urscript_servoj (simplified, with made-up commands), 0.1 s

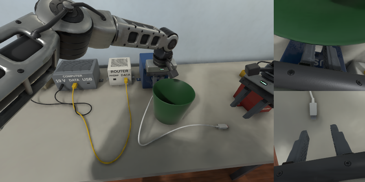R joints 107 52 -113 88 -64 80 -87, 467 -264 875, -12 23 -97, 89 45 0, 41. L joints 104 -1 -123 53 115 -69 65, 579 22 849, 14 4 -99, -30 95 0, 15. Torso joints 315. Base. Head 12 41. Camera 122 18 1196, 74 16 -65, 21 -98 0
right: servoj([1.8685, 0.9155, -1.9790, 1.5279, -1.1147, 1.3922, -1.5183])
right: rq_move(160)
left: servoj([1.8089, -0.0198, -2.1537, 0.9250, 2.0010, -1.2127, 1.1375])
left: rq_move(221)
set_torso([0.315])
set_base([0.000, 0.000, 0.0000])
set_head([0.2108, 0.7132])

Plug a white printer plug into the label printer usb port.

right: servoj([1.8639, 0.9109, -1.9799, 1.5211, -1.1141, 1.3906, -1.5215])
left: servoj([1.7769, -0.0314, -2.1341, 0.8499, 1.9868, -1.2361, 1.0933])
left: rq_move(255)
